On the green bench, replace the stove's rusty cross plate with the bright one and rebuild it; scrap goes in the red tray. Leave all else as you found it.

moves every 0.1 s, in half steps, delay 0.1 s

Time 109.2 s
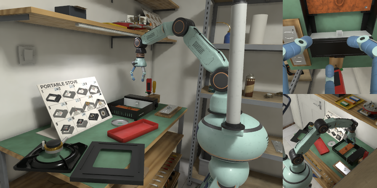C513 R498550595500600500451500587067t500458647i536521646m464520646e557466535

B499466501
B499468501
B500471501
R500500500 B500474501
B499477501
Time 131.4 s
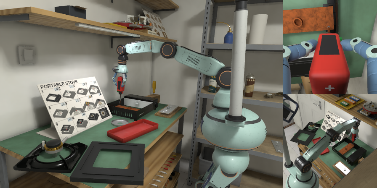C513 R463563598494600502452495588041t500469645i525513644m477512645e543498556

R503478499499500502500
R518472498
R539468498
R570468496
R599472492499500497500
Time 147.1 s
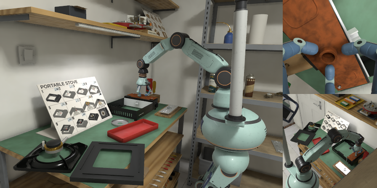C513 R503588617500600501400500497042t500471633i525515633m475515632e560482566

R500450500
R519440494500516500500
R550458487500542500500
R572482480500560500500
R581494477500566500500
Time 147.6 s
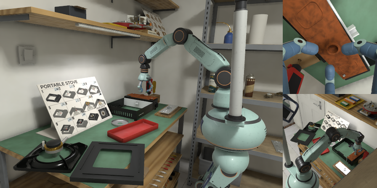C513 R508578616500600501401500512042t500471633i525515633m475515632e565474563

R582500475500568500500
R582500475498570499500
R584500476498570499500
R583500478500568500500
R584502476500570500500
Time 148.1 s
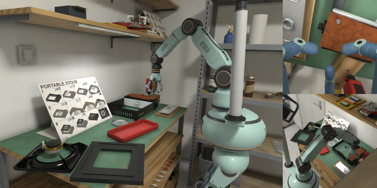C513 R530577609500600501428499570042t500471633i525515633m475515632e577461558

R581504477498570499500
R576522479498564499500
R567552480498556499500
R551568485500542500500
R529566491500524500500
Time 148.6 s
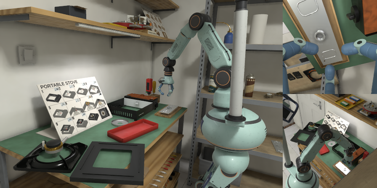C513 R552583603500600500482500598042t500471633i525515633m475515632e585455556

R512548496500512500500
R503522499
hold
hold
hold
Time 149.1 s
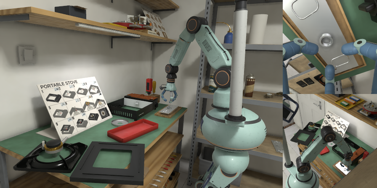C513 R556593601500600500495500600042t500471633i525515633m475515632e583458560

R502528494
R503554491
R501562492
R500550496
R501528498
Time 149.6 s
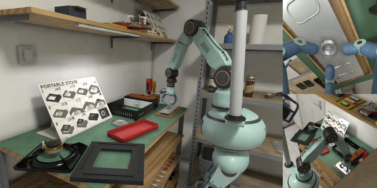C513 R556602600500600500494500600042t500471633i525515633m475515632e580463565

hold
hold
R500500500
Rt500506500i496497500m504498500
hold
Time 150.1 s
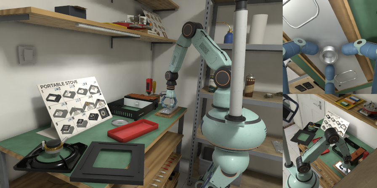C513 R556606600500600500494500600042t500471633i525515633m475515632e578465566

Rt500505500i496497500m504498500
Rt500503500i496497500m504498500
Rt500498500i496497500m504498500
Ri496497500m504498500
Rt500497500i495498500m504497500
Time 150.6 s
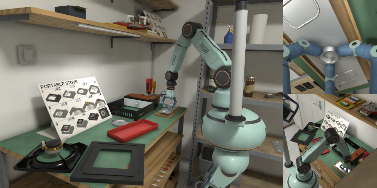C513 R556606600500600500494500600029t500476633i519510633m481511632e578465566

Ri499500500m502499500
Rt500504499i496498498m503498498
Rt500507497i493496495m507496495
R500496500t500508496i491495493m508495494
R500476500i492495494
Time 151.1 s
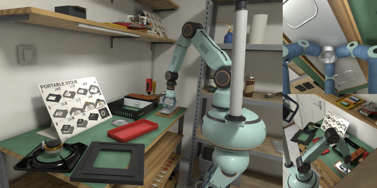C513 R556606600500600500494500600024t500476632i515509632m483510632e578465566

R500452500t500508497i491495495m509495495
R502442501m509494495
R502446501m510494494
R500468500t500508496i490494493m510493493
R498488499
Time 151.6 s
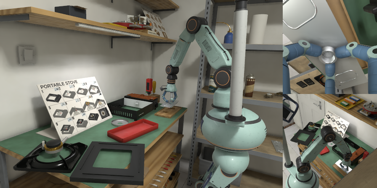C513 R556594600499600500494500600024t500477632i515509632m484510632e583459561

hold
hold
hold
R484474496501492498500
R465448491501480498500
R444430485500468500500
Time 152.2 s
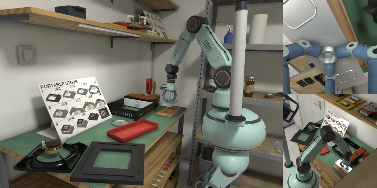C513 R554589599500600500490500600024t500477632i515509632m483510632e584456556

R428428482500458500500
R410452477498448499500
R397484472498438499500
R387498471500434500500
R387500471500434500500
